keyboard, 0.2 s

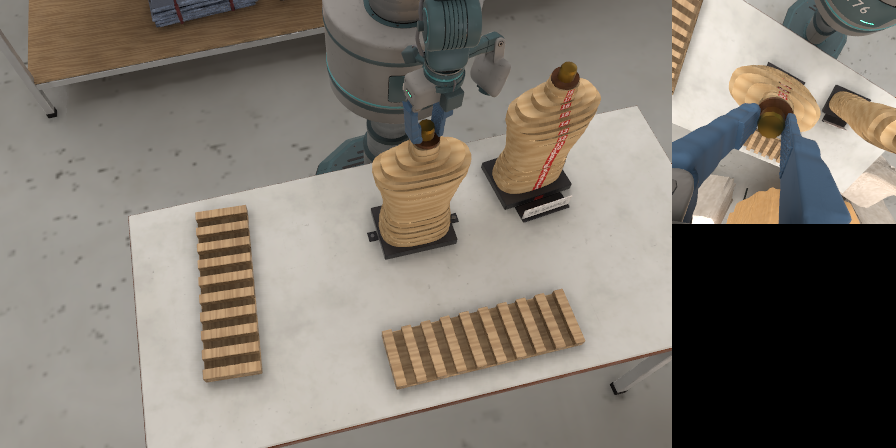R 136 909 689, 0 100 1, 91 0 41, 31. Base. Camera 1283, -4 88 48, 100 5 0

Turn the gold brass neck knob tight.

> s5 e19 x31
